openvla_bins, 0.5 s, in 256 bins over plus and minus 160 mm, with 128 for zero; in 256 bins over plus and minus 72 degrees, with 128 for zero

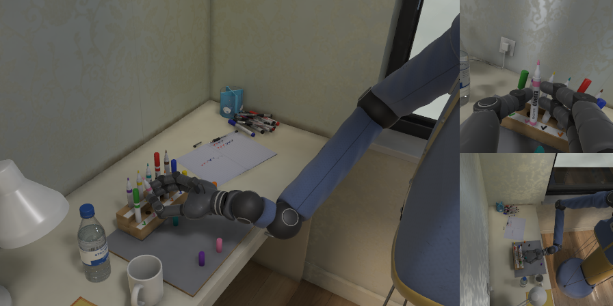R -193 106 1247, -90 -9 44, 37 -70 62, 9, tips 0 -17 177, 15 15 178, -15 14 178. Base. Camera 922, 3 -83 -56

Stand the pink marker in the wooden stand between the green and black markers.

118 124 138 117 125 153 0 128 128 128 128 128 128 128 128 128 128 128 128
